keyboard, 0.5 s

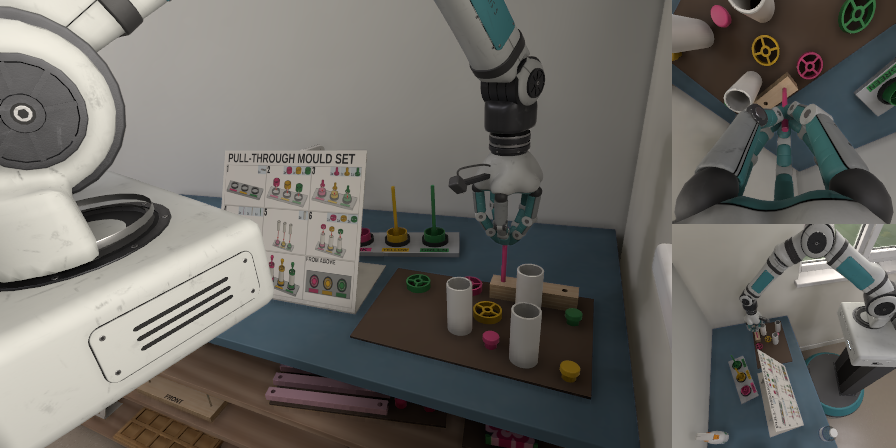R 243 366 653, 0 100 0, 52 0 85, 3, tips 0 -8 146, 9 -3 147, 6 8 146, -6 8 147, -8 -2 148. Base. Camera 495, -6 42 90, 99 13 0

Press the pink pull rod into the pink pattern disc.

> a28 r56 w53 e1 x3 index 1 1 0
